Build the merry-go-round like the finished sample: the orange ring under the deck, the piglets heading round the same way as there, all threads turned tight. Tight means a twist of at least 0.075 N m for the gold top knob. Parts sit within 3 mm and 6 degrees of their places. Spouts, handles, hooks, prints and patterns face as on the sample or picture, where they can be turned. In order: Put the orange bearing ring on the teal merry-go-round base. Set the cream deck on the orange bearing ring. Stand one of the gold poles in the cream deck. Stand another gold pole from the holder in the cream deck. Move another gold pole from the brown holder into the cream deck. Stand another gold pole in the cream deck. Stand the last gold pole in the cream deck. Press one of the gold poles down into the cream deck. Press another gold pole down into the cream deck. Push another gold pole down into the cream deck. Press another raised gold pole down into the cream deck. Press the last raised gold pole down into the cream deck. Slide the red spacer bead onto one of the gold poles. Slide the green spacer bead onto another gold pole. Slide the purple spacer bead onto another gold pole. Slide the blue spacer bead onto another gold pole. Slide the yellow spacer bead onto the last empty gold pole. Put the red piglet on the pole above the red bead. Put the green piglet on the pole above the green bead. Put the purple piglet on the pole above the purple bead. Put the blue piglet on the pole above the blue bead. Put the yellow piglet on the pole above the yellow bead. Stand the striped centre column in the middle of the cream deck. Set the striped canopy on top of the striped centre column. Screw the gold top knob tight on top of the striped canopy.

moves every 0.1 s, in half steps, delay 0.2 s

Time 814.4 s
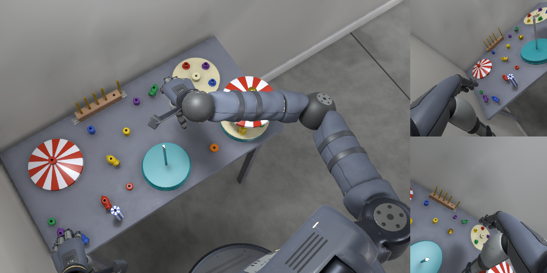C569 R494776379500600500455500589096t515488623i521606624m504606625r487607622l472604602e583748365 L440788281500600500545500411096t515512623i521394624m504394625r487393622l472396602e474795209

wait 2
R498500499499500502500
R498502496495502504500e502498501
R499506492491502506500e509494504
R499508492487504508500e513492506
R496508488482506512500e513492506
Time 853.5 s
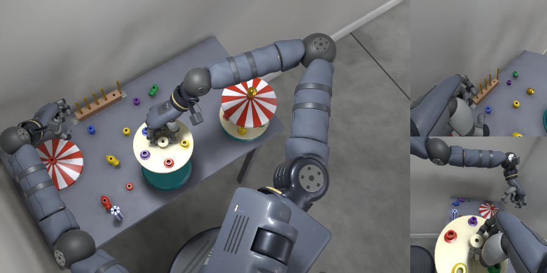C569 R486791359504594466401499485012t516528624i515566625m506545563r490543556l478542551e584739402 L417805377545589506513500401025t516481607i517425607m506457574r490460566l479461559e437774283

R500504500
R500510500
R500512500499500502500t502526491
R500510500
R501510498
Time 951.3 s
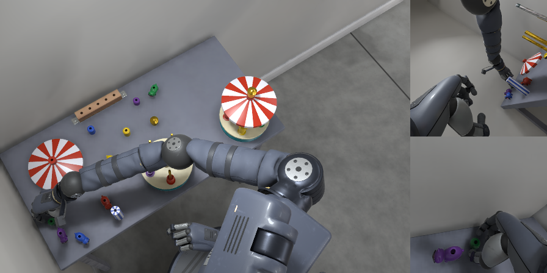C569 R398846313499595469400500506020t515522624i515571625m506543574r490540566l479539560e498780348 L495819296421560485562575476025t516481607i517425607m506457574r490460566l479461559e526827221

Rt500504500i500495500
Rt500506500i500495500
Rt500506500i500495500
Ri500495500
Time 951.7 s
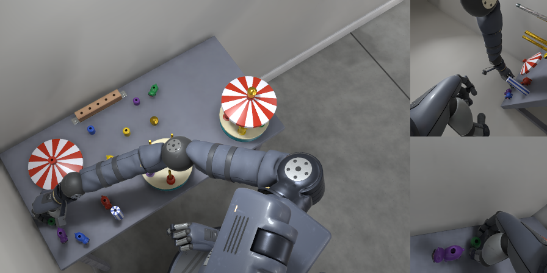C569 R398848313499595469400500506014t515526625i515567626m506543574r490540566l479539560e498781347 L495819296421560485562575476025t516481607i517425607m506457574r490460566l479461559e526827221

Rt500500499
Rt500504498i500494498l500500499
Rt501510497i501490497m500500497r500500497l500500497
Rt502514496i502488496l501500497
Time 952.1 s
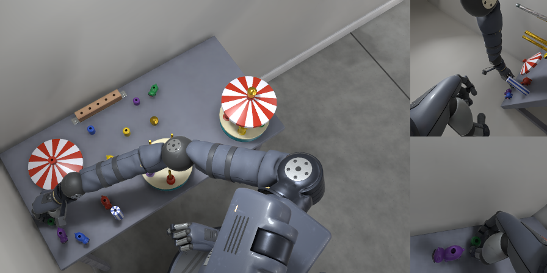C569 R398848313499595469400500506010t515528625i515564626m506543574r490540566l479539560e498781347 L495819296421560485562575476025t516481607i517425607m506457574r490460566l479461559e526827221

Rm500500497r500500497
Ri502488496m500500497r500500497l501501498
Rt501512497m500500497l501500498
Rm500500497r500500497l500500498
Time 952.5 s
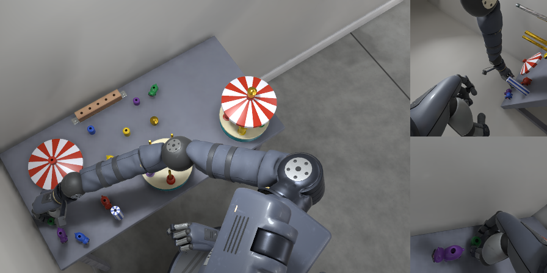C569 R398848313499595469400500506007t515530624i516562625m506544571r490540563l479539557e498781347 L495819296421560485562575476025t516481607i517425607m506457574r490460566l479461559e526827221

Rm500500497r500500497l500500498
R502496501
R503480502t502513497m500500497r500501497l500501498
R508460510
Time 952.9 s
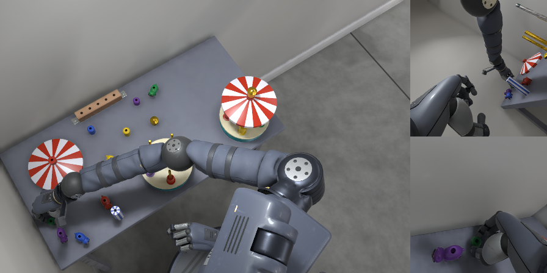C569 R398848313499595469400500506008t514530624i516562625m506544567r490540559l479540554e498781347 L495819296421560485562575476025t516481607i517425607m506457574r490460566l479461559e526827221

R522452528500502500500m500500497l500501498
R538456546500504500500
R547456558500504500500m500501498r499501499
R550456562500504500500e546472584
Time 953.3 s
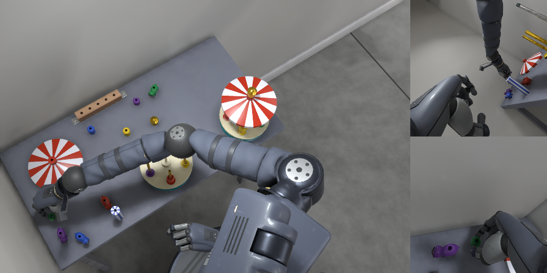C569 R402840317498595470400500507007t514530624i516562625m506544564r491541557l479541552e500777355 L494819296421560485562575476025t516481607i517425607m506457574r490460566l479461559e526827221

R548454561e545466575
R551454560500502500500
R553452564500504500500t503513496r500502499l500501499
R557448569500506500500
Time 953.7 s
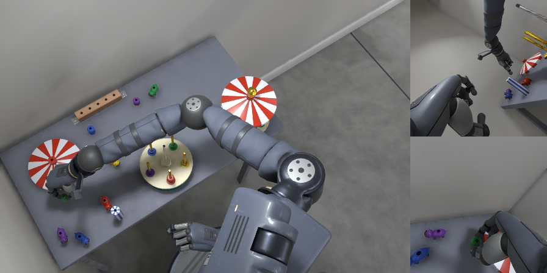C569 R412830330497595470400499510008t514530624i516562625m506545563r490542556l478541552e510771373 L495819296421560485562575476025t516481607i517425607m506457574r490460566l479461559e526827221

R560446571
R561448570498504499500e570468557
R566452566500504497500e574466552
R571456562501504498500e577468547
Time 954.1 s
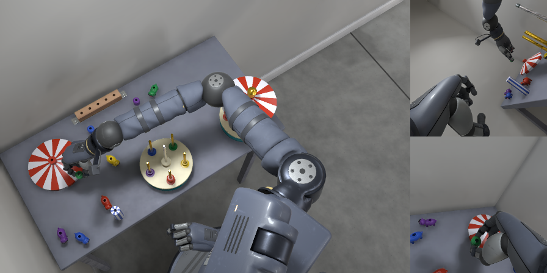C569 R423820343495595470401499513008t515531624i516562625m506545563r490543556l478542551e523765387 L495819296421560485562575476025t516481607i517425607m506457574r490460566l479461559e526827221

R579460555500504500500e587472544
R586464548500504500500
R593470541501504498500
R597476536501504498500
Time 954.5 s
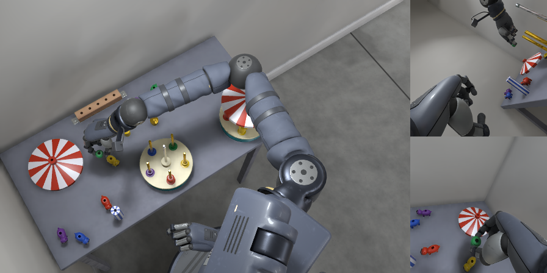C569 R441810358494595471401499517008t515531624i516562625m506545563r490543556l478542551e541759398 L494819296421560485562575476025t516481607i517425607m506457574r490460566l479461559e526827221

R597480532500504500500
R600482529498506499500
R603482528
R601482527501504498500
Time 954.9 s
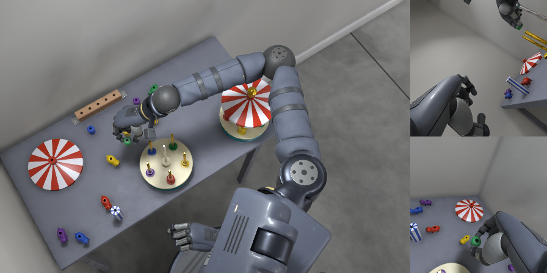C569 R462804366492596472402498521008t515531624i516562625m506545563r490543556l478542551e563756403 L495819296421560485562575476025t516481607i517425607m506457574r490460566l479461559e526827221

R594490527501504498500e606482489
R586502524500504500500
R565518519500504500500
R541530512
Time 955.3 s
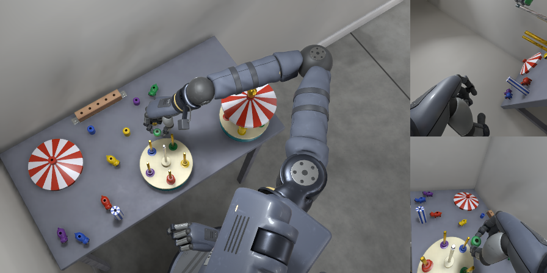C569 R484802372491596472403498524008t515531624i516562625m506545563r490543556l478542551e586753402 L495819296421560485562575476025t516481607i517425607m506457574r490460566l479461559e526827221

R518532505
R503526502
R500514500
R500504500500502500500
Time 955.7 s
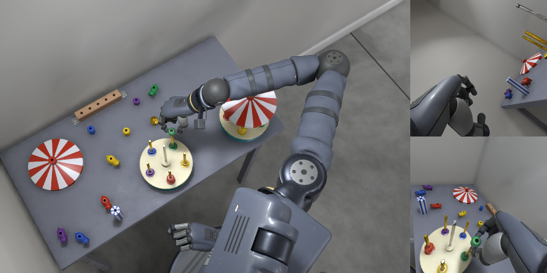C569 R491807374491596472403498526008t515531624i516562625m506545563r490543556l478542551e598753399 L495819296421560485562575476025t516481607i517425607m506457574r490460566l479461559e526827221

hold
hold
R500506500498500499500
R500510500
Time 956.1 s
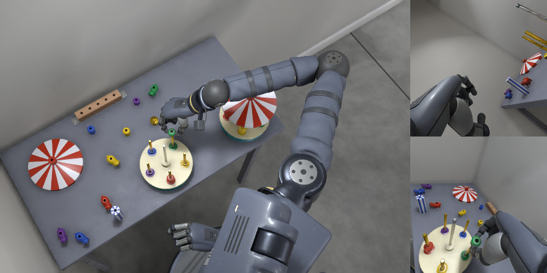C569 R492809374491596472404498527008t515531624i516562625m506545563r490543556l478542551e598754399 L495819296421560485562575476025t516481607i517425607m506457574r490460566l479461559e526827221

R500512500
R500512500
R500510500
R500508500499500502500
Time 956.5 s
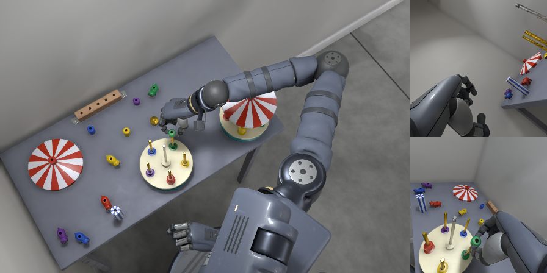C569 R492811374491595472404499527008t515531624i516562625m506545563r490543556l478542551e597754399 L495819296421560485562575476025t516481607i517425607m506457574r490460566l479461559e526827221

R500506500
hold
hold
hold
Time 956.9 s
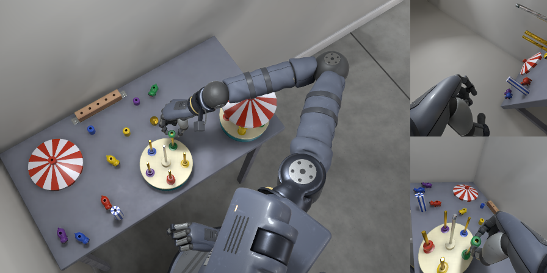C569 R492812374490595471404498527008t515531624i516562625m506545563r490543556l478542551e598755399 L495819296421560485562575476025t516481607i517425607m506457574r490460566l479461559e526827221

R501516498
R501534498501500498500
R500550500
R500558500
R500564500
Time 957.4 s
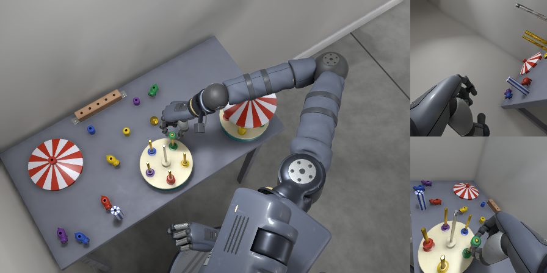C569 R492816374491595471404499526008t515531624i516562625m506545563r490543556l478542551e597756399 L495819296421560485562575476025t516481607i517425607m506457574r490460566l479461559e526827221

R500562497
R501550498
R501532498t501509498i501491498
R500516500t500503499i500497499
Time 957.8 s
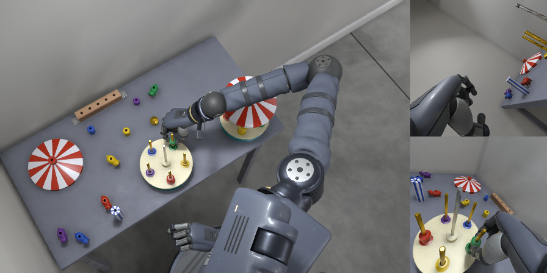C569 R492827374491595471404499526008t515531624i516562625m506545563r490543556l478542551e595761399 L495819296421560485562575476025t516481607i517425607m506457574r490460566l479461559e526827221

Rt500499500i500501500
Rt500498500i500502500
Rt500497500i500503500
Rt500496500i500504500
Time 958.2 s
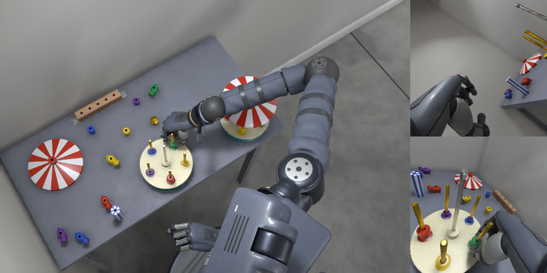C569 R492834373491595471404499527009t515530624i515564625m506545563r490543556l478542551e594763399 L495819296421560485562575476025t516481607i517425607m506457574r490460566l479461559e526827221

Rt500494500i500506500m500499505r500498504l500498503
Rm500498507r500499503l500499503
Rm500499509r500498507l501498506
Rm500500506r500499504l501499503
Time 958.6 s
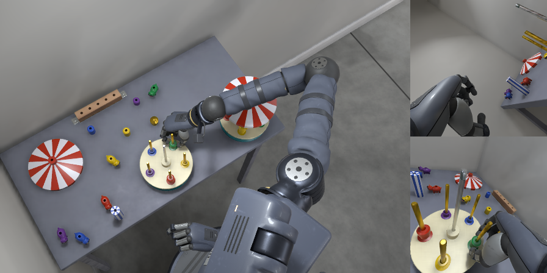C569 R492834373491595472404499527014t515526624i515567625m506545563r490543556l478542551e594763399 L495819296421560485562575476025t516481607i517425607m506457574r490460566l479461559e526827221

Rm500501504l501498504
Rm500500502r500500502l501499503
Rm500500502r500500502
Rr500500502l500500502
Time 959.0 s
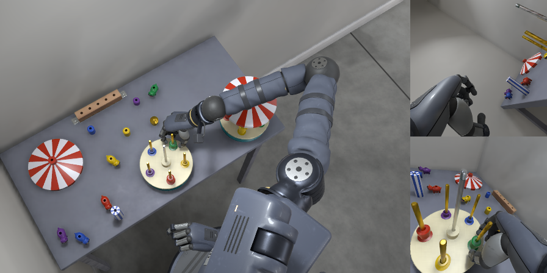C569 R492834373491595472404499527020t515523624i515571626m506543572r490541562l479539556e594763399 L495819296421560485562575476025t516481607i517425607m506457574r490460566l479461559e526827221

Rr500500502
R500496500
R500480503r500499501e502486501
R501462506r500499501e509476501
R503454524502502501500
R503460544503506500500
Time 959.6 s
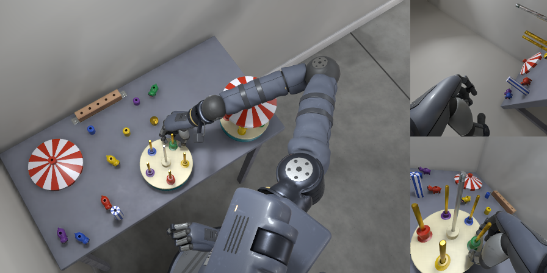C569 R492832374491595472404499527020t515522624i516571626m506543574r490541565l478539559e594761399 L495819296421560485562575476025t516481607i517425607m506457574r490460566l479461559e526827221

R489476558504508498500
R469494561504508498500
R452508562504508498500
R443518560504508498500
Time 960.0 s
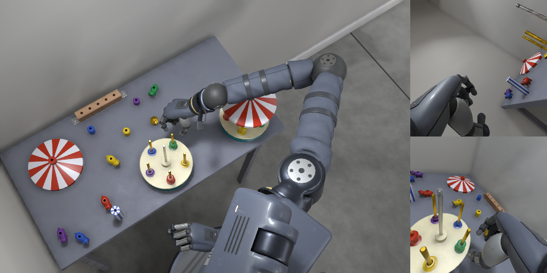C569 R492824380491596473404499530020t515522624i516571626m506543574r490540566l479539559e596758399 L495819296421560485562575476025t516481607i517425607m506457574r490460566l479461559e526827221

R437526561504510498500
R436530563504510498500e430516509
R435534564507510497500e427514507
R434538563507510497500e424516503
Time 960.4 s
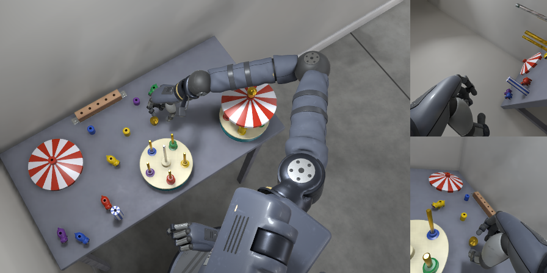C569 R482827394491597476406500535020t515522624i516571626m506543574r490540566l479539559e585760402 L495819296421560485562575476025t516481607i517425607m506457574r490460566l479461559e526827221

R436542560506510499500e425520499
R442542555506508499500
R457542543504506498500
R470538528503506500500
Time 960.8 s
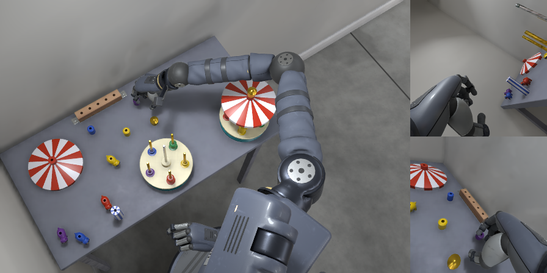C569 R468834408491598480409500542020t515522624i516571626m506543574r490540566l479539559e569764402 L495819296421560485562575476025t516481607i517425607m506457574r490460566l479461559e526827221

R484530516
R495522507
R499510502
hold
